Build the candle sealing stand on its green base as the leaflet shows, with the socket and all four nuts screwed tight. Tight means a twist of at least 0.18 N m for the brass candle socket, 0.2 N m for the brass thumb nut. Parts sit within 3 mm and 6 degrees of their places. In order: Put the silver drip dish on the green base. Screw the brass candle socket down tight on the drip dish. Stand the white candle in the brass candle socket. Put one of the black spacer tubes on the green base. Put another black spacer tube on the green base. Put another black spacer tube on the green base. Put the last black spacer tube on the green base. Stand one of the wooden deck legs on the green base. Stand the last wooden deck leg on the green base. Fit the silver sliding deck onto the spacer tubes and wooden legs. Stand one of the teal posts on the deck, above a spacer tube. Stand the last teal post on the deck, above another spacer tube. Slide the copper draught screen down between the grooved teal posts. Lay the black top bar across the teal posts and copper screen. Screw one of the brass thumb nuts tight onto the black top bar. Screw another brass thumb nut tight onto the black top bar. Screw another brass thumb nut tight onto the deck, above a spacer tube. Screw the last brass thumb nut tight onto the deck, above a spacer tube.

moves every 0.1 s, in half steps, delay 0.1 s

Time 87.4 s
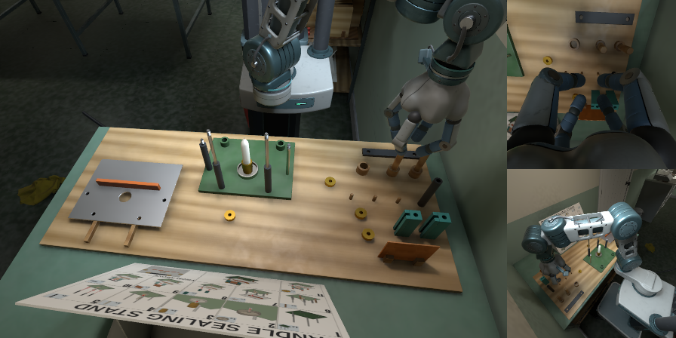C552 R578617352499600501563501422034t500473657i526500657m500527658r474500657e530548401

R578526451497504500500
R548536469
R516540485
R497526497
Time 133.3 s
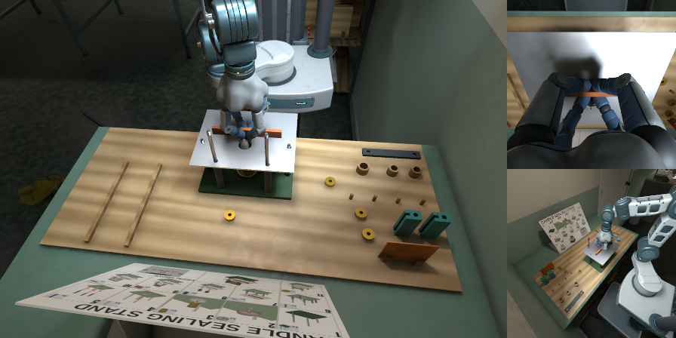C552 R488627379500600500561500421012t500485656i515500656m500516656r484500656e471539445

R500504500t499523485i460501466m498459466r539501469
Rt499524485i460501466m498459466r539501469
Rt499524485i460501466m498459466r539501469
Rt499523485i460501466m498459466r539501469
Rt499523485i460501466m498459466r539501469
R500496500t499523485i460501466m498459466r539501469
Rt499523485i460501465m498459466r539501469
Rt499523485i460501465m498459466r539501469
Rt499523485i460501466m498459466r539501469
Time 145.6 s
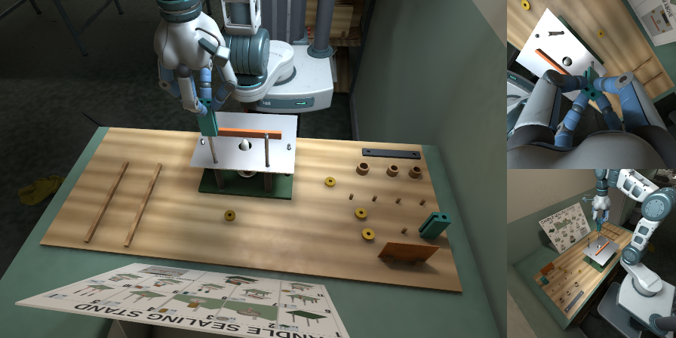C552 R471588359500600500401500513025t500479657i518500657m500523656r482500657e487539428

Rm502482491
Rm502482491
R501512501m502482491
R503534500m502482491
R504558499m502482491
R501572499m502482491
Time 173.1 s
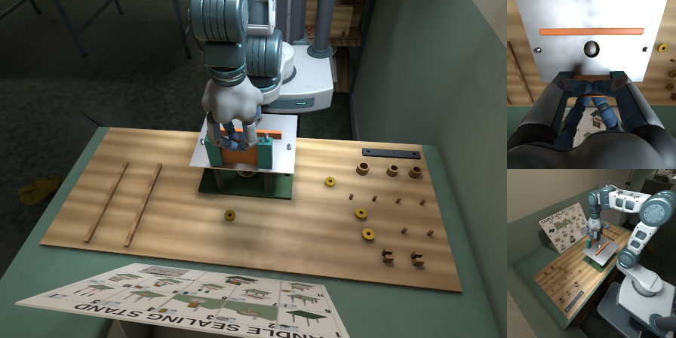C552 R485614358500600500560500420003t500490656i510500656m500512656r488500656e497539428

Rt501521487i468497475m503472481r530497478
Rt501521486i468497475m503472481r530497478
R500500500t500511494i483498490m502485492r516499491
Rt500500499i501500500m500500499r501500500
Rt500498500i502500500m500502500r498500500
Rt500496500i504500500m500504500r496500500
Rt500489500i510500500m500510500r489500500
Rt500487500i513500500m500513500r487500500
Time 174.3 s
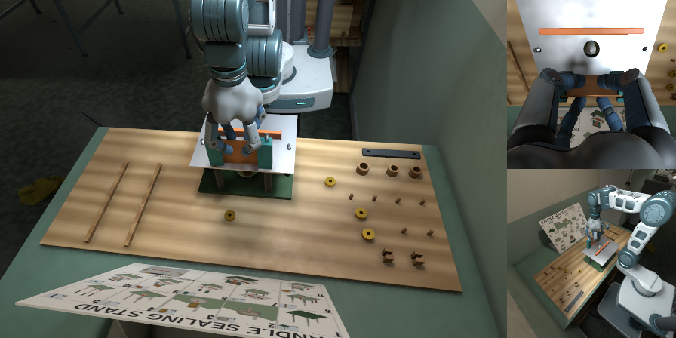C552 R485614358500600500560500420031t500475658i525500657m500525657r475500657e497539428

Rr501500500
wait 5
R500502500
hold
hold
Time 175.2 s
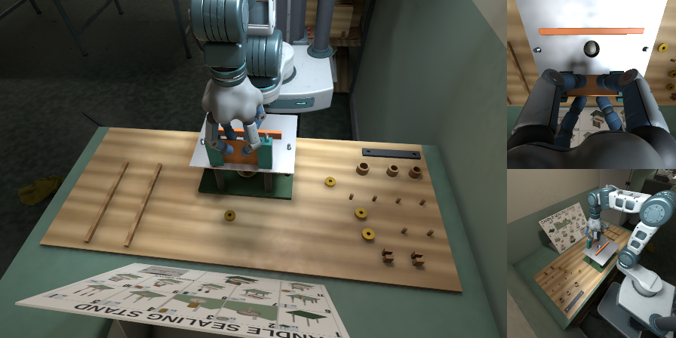C552 R485615358500600500560500420030t500476658i524500658m500525658r475500658e497539428

hold
R500474500t500489500i511500500m500511500r489500500
R500444500t500486500i514500500m500514500r486500500
R501414501r488500500
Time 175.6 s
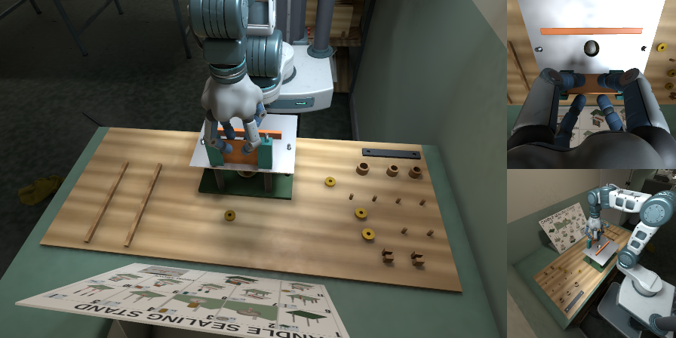C552 R485611357500600500560500420040t500470658i529500658m500529658r471500658e497539428

R508402503
R538416508
R570446513
R594488516
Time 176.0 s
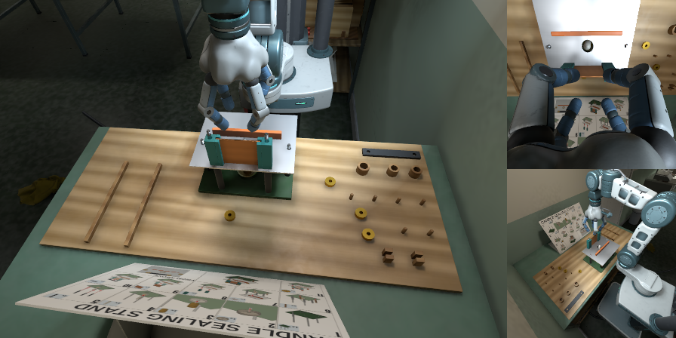C552 R492593359500600499560500420058t500462658i538500658m500538658r462500658e500539430

R601522517
R601542517
R604544517
R604544517
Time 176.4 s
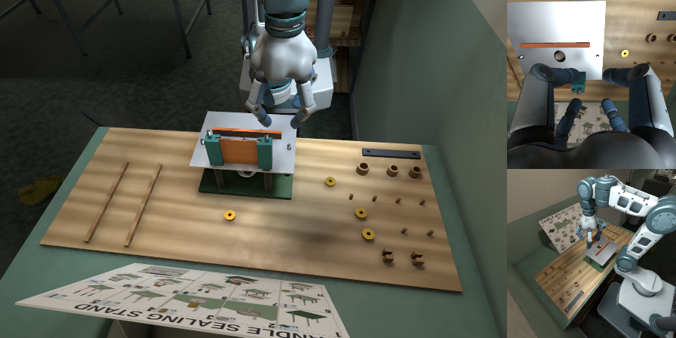C552 R513600363500600500560500420058t500462658i538500658m500539658r462500658e505539434

R603544519
R601544517
R601544517
R601544517
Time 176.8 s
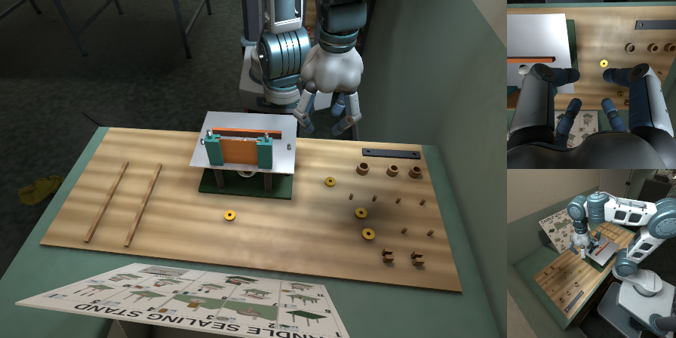C552 R532608366499600500560500420058t500462658i538500658m500539658r462500658e510539435

R601544517499498499500
R601546517
R601546517
R601544517
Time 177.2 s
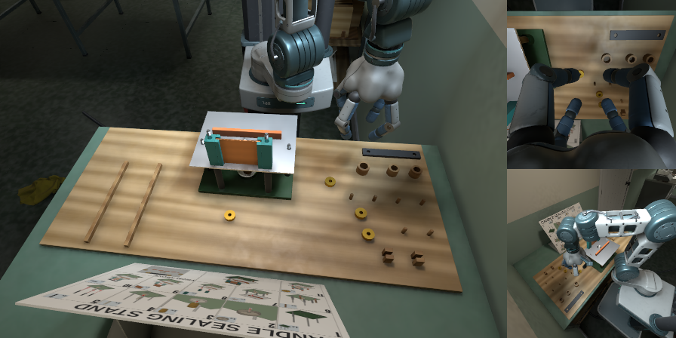C552 R553617370499600500561500420058t500462658i538500658m500539658r462500658e517539432

R601544517
R601548517
R594556516
R572574512
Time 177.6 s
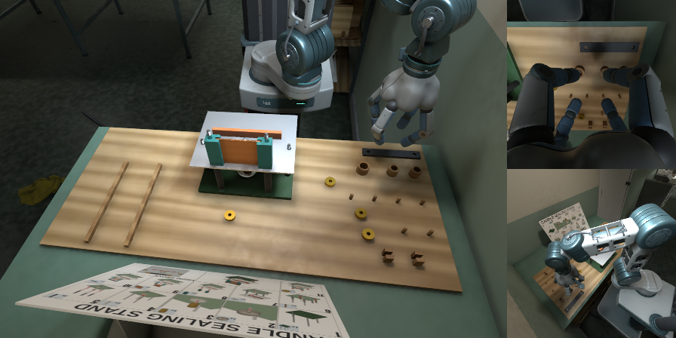C552 R576629374499600500561501420058t500462658i538500658m500539658r462500658e532539425

R548586507
R523576504
R506554500
R497528500
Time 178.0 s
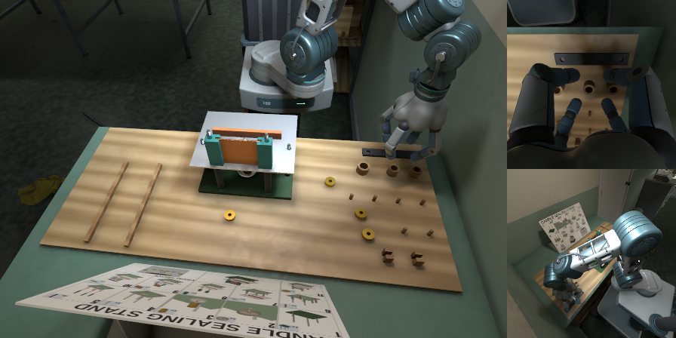C552 R583644375499600500561500420058t500462658i538500658m500539658r462500658e541541419

hold
hold
R499500499
hold
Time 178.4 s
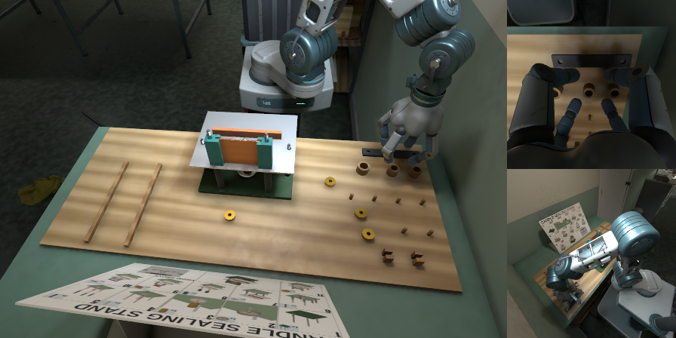C552 R583645375500600499561500421058t500462658i538500658m500539658r462500658e541541419

R501506507
R504514521
R506524536
R506534544
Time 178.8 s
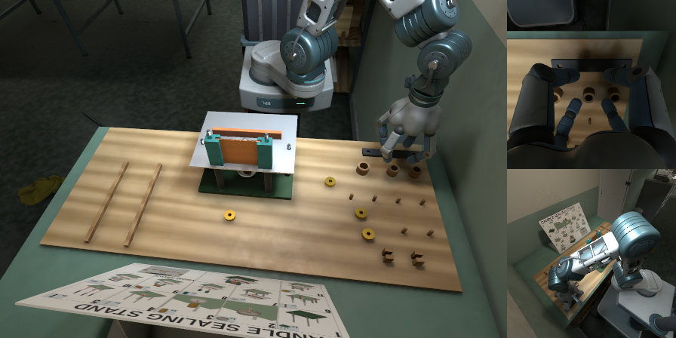C552 R583647378500600499561500420058t500462658i538500658m500539658r462500658e541541419

R505536537
R502534520
R500524506501500499500
R500512500
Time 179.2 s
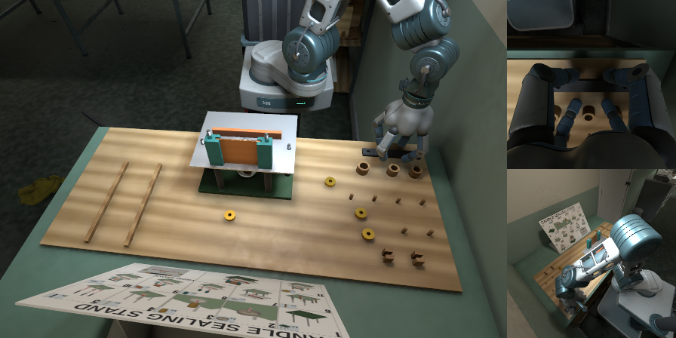C552 R584655384500600499561500421058t500462658i538500658m500539658r462500658e544541420

hold
hold
Rt500506500i494500500m500494500r506500500
hold
Rt500506500i494500500m500494500
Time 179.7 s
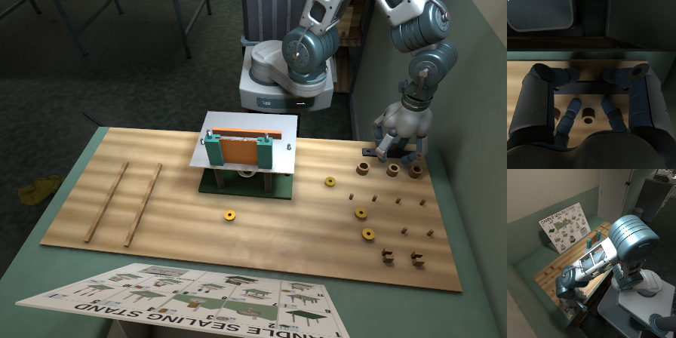C552 R584655384500600500561500421053t500465658i536500658m500536658r464500658e544541419

Rt500506500i494500500m500494500r506500500
Rt500506500i494500500m500494500r505500500
Rt500506500i494500500m500494500r506500500
Rt500506500i494500500m500494500r506500500
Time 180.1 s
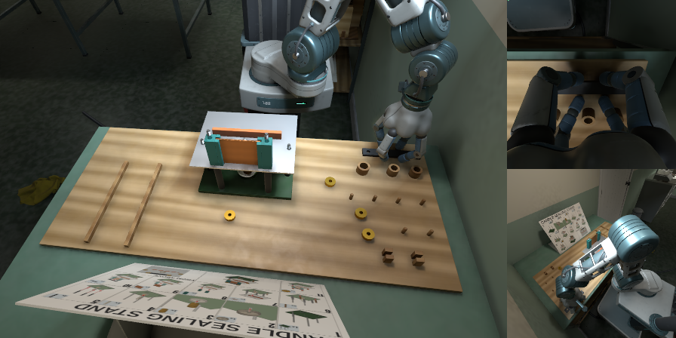C552 R584655384500600500561500421038t500472658i529500658m500529658r471500658e544541419

Rt500500499i494500500m500494500r506500500
Rt500502499i498500499m500498499r502500499
Rt500507497i492500496m500492496r507500496
Rm500492496r508500496
Ri492500497
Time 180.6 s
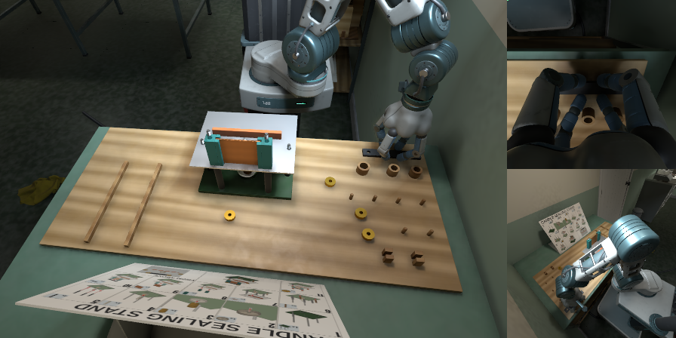C552 R584655384500600500561500421027t500477656i523500657m500523657r476500656e544541419

Rt500504499i494500498m500493498r506500498
Rt500505498i492500497m500492497r507500497
Ri491500496m500491496r509500497
R499498501t500506497i490500495m500490495r510500496
R497476500t500507497i489500495m500489495r511500495
R493448498t500508496i488500494m500488494r512500494
R471424492t500509496i486500493m500486493r513500493
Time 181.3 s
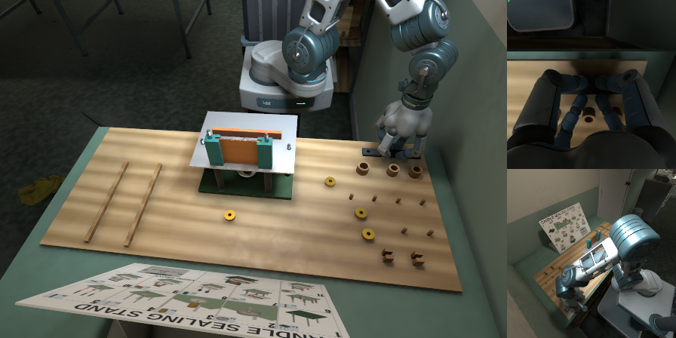C552 R584654384500600500561500421025t500478656i522500656m500522656r477500656e543541420

R445414486i485500493m500485493r514500493
R423422479
R409436476
R402444474
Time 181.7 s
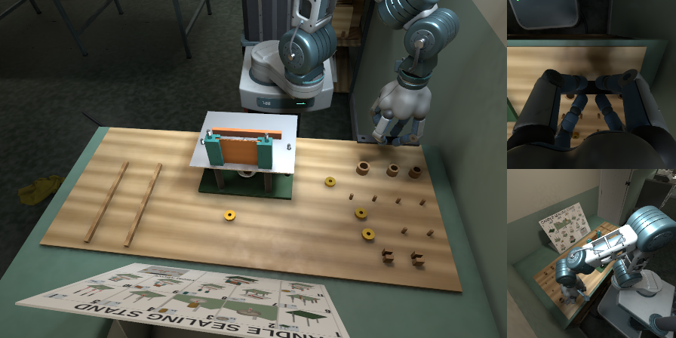C552 R572636380501600500561499421025t500478656i522500656m500522656r477500656e526539429

R400444473
R400444473
R400444473
R400444473
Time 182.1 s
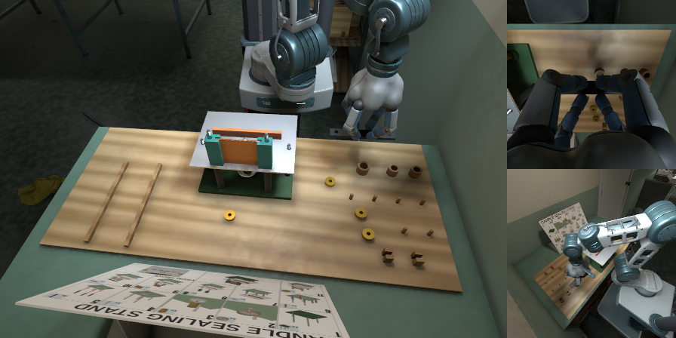C552 R554626376501600500561499421025t500478656i522500656m500522656r477500656e516539434

R399446474
R400446473
R399444471
R399444471
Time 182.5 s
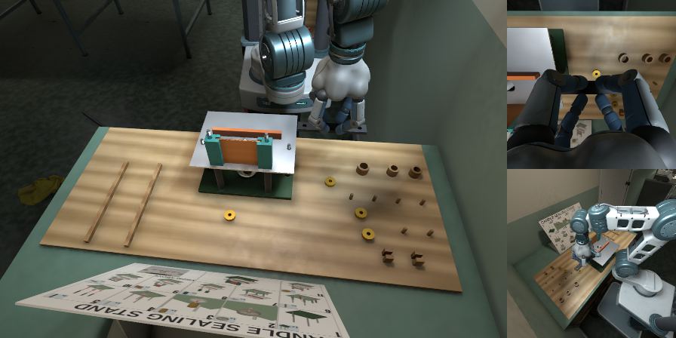C552 R531613369501600500561499421025t500478656i522500656m500522656r477500656e507540438

R400444473
R402446474
R402446474
R400444473
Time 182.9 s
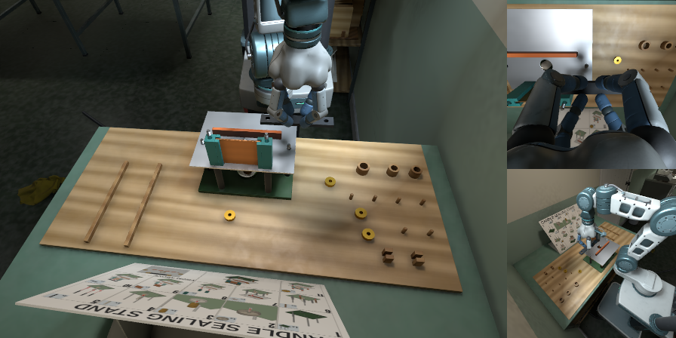C552 R510601364501600500561500421025t500478656i522500656m500522656r477500656e502539435

R400448473
R405466474
R413490478
R443518483
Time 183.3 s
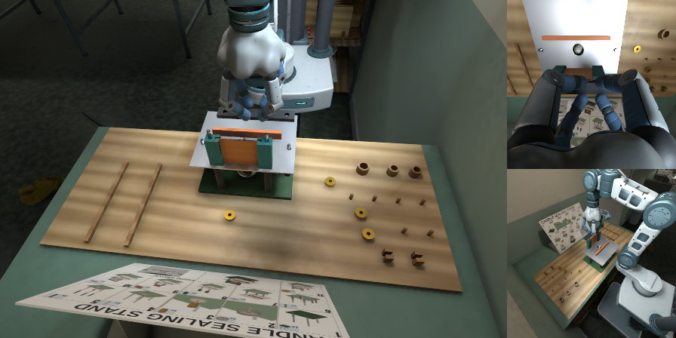C552 R490593359500600500561500421025t500478656i522500656m500522656r477500656e497539429

R475534491
R496526498
R501510501
hold
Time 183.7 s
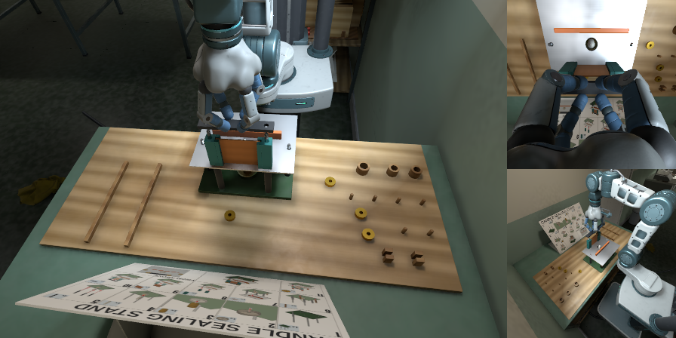C552 R485598357500600500561500421025t500478656i522500656m500522656r477500656e496539428

hold
hold
R499502501
R500506503
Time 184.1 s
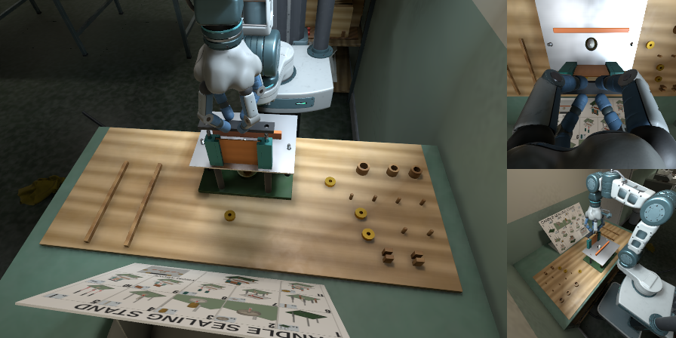C552 R485598357500600500561500421025t500478656i522500656m500522656r477500656e496539428

R500508503
R500510500
R500510500
R499510501
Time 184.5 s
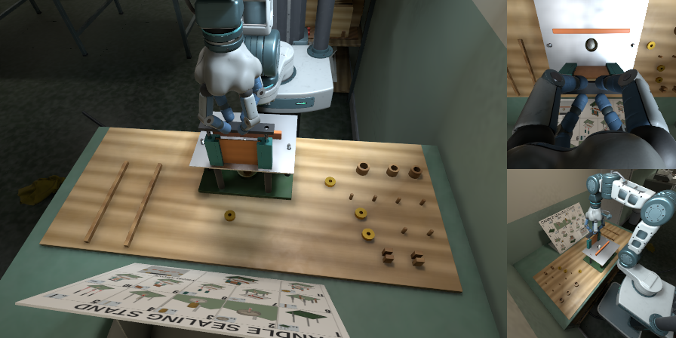C552 R485599357500600500561500421025t500478656i522500656m500522656r477500656e496539428

R499510501
R500510500
R500510500
R500510500
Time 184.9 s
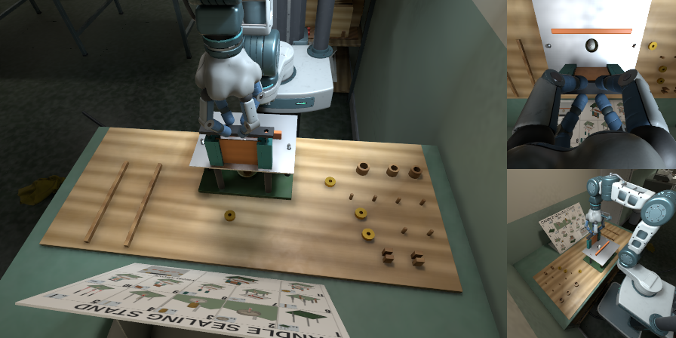C552 R485602357500600500561500421025t500478656i522500656m500522656r477500656e496539429

R500508500
hold
hold
hold
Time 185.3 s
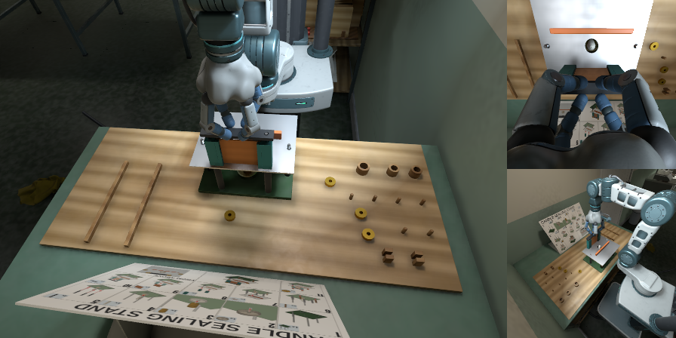C552 R485603357500600500561500421025t500478656i522500656m500522656r477500656e496539429

R500504500
R500512500
R500516500
R500514500
hold
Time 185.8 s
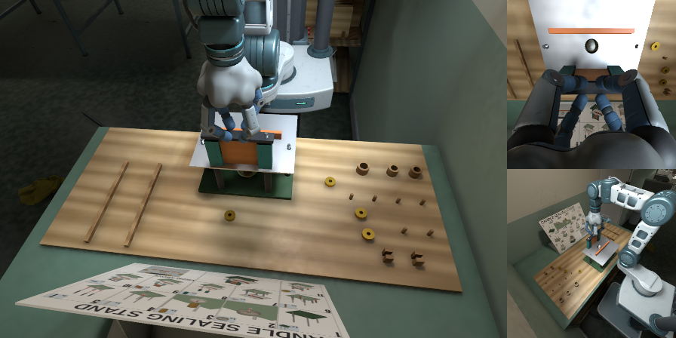C552 R485605357500600500561500421025t500478656i522500656m500522656r478500656e496539429

R500508500500500500500
hold
hold
R500506500
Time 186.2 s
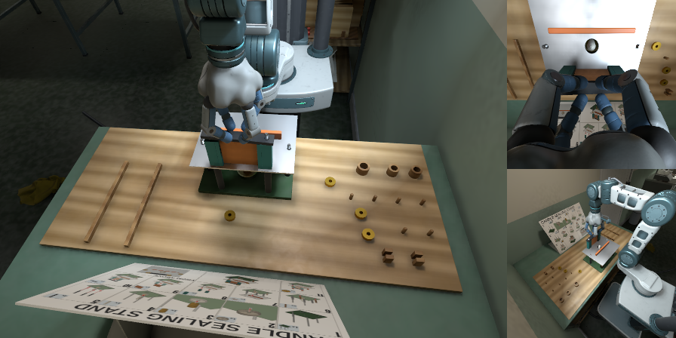C552 R485606357500600500561500420025t500478656i522500656m500522656r477500656e496539429

hold
R500504503500502500500
hold
R500502503500502500500
hold
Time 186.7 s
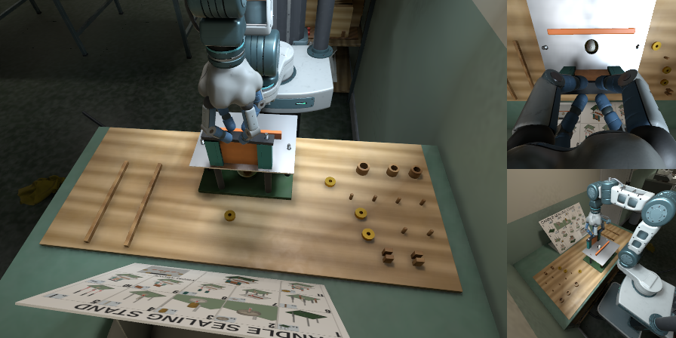C552 R485606358500600499560500420025t500478656i522500656m500522656r477500656e496539429

hold
R500502500
R500502500500500500500
hold
R500502500
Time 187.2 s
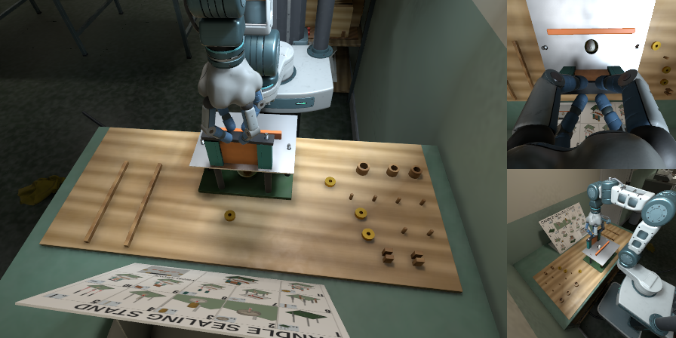C552 R485606358500600499560499420025t500478656i522500656m500522656r477500656e496539429

hold
R500502500501500501500
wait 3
Rt500508496i487500493m500487493r513500494
Rt500501498i496500497m500495497r504500497
Rt500493500i506500500m500505500r495500500
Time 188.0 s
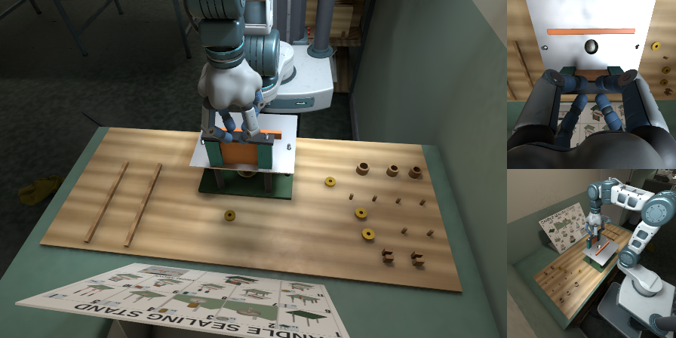C552 R485606358500600500560500420025t500478656i522500656m500522656r477500656e496539429

Rt500490501i510500501m500509501r491500501
Rt500491502i511500502m500510502r490500502
Ri506500501m500506501r494500501
Ri502500501r498500501
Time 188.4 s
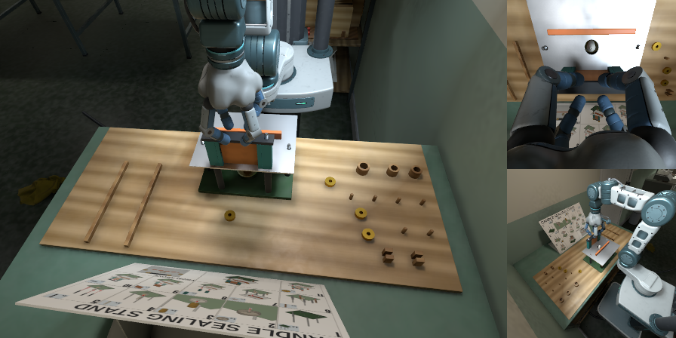C552 R485606358500600500560500420041t500470657i530500657m500529657r471500657e496539429

hold
hold
R500476500m500501500r499500500
R499454496500506500500
R493456484500534500500
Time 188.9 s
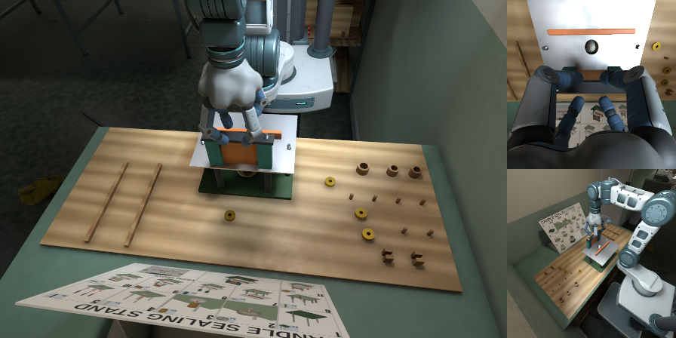C552 R485603358500600500560500420045t500468657i532500658m500532657r468500657e496539429

R488474473500564500500
R484496463500584500500
R481512460500590500500
R481522460500592500500
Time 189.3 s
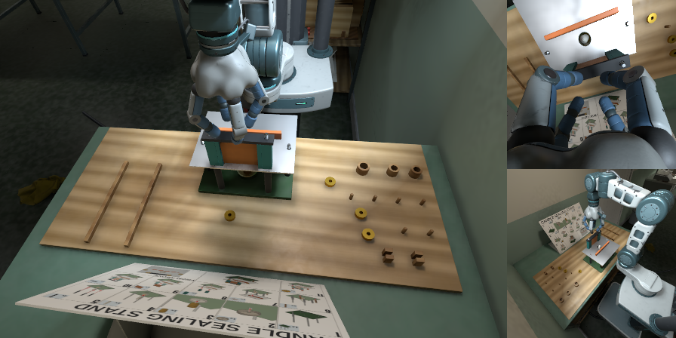C552 R482599352500600500517500401045t500468657i532500658m500532657r468500657e497539421

R481526460500592500500
R483534461497592500500
R483546461497590500500
R483570467500582500500
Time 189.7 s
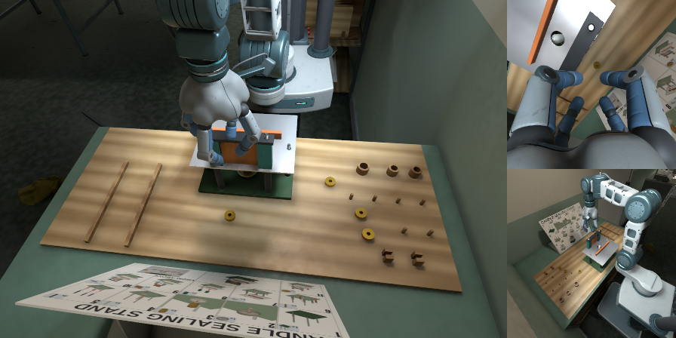C552 R479604344500600500460500408045t500468657i532500658m500532657r468500657e498540414

R485590470500568500500
R491604481499542501500
R496608493499520501500
R500610500
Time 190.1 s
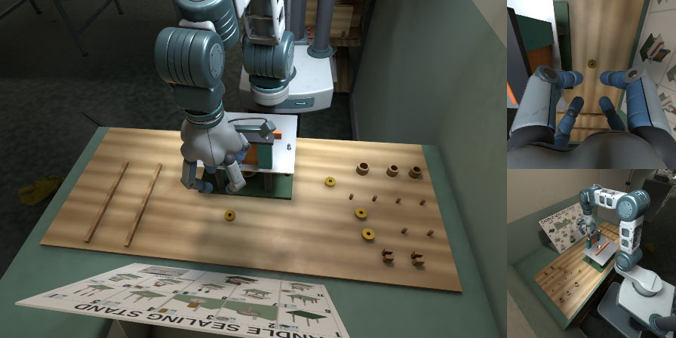C552 R476624338500600501421501438045t500468657i532500658m500532657r467500657e497542404

R501604501
R501582501
R500556503
R500528503
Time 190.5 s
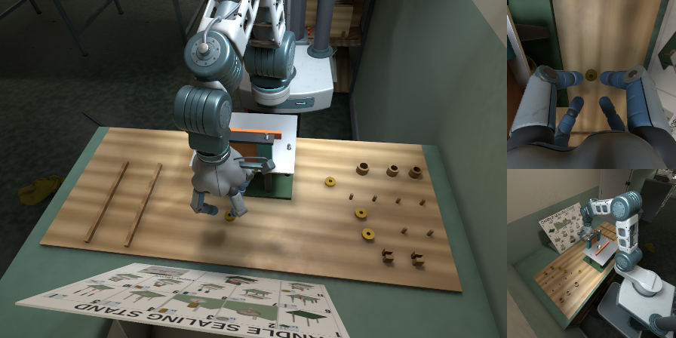C552 R476644338500600501420501440045t500468657i532500658m500532657r467500657e495545398

hold
R500500500
hold
hold
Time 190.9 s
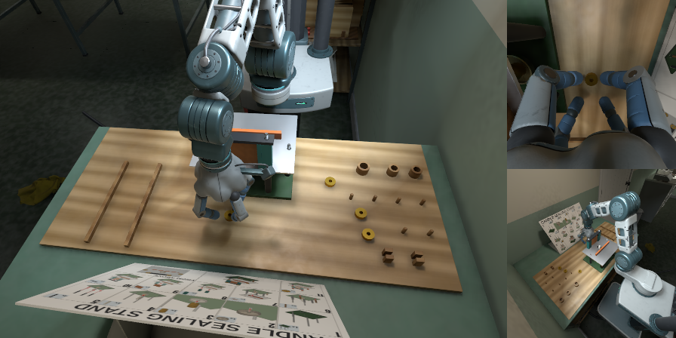C552 R476646338500600500421500439045t500468657i532500658m500532657r467500657e495545398

R500522500t500501499i497500499m500498499r503500499
R501542501t500505498i491500497m500492497r509500497
R503550500t500502500i496500499m500497499r503500499
R500540500t500505499i492500497m500492498r508500498
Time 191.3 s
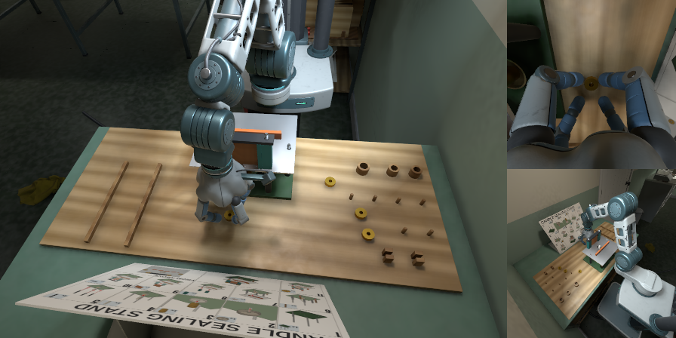C552 R476651338500600500421500439039t500471656i527500656m500529656r472500656e495546396

R500524500t500497501i503500501m500504501r497500501
Rt500502499i497500499m500497499r504500499
Rt500498501i506500502m500504502r495500502
Rt500499501i504500502
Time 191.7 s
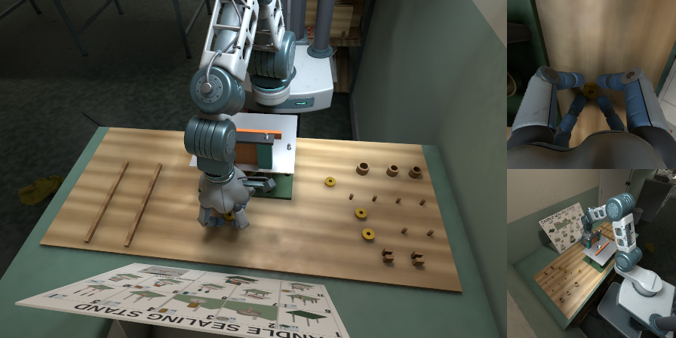C552 R476656338500600500421500439037t500472656i525500656m500527655r474500656e494548393

Rr496500502
Rt500503501i497500501m500497501r503500501
Rt500504500i495500500
Rt500505500i495500500m500496500r505500500
Rt500505500i495500500m500495500r505500500
